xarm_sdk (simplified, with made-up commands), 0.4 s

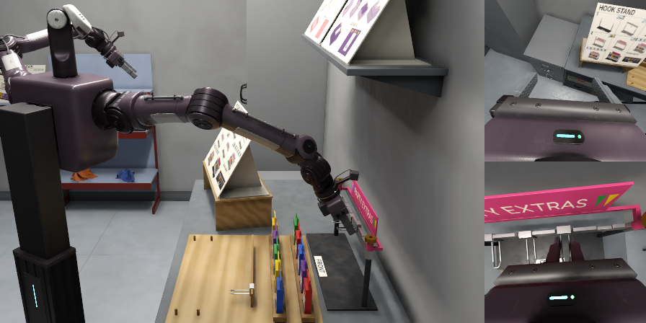R 296 -851 181, 25 -45 -85, -86 -50 1, 18. L 587 220 510, 48 -50 -72, -72 -69 0, 110. Base. Camera -929 -1208 827, 81 48 -33, 51 -86 0
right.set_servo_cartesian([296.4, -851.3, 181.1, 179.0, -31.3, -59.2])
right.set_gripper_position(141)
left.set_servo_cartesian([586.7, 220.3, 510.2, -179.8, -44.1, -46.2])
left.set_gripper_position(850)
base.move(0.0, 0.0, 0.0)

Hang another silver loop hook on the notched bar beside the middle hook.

right.set_servo_cartesian([296.1, -851.7, 170.4, 179.3, -32.3, -59.3])
right.set_gripper_position(80)
left.set_servo_cartesian([586.7, 220.2, 510.3, -179.9, -44.1, -46.1])
base.move(0.1, 0.0, 0.0)
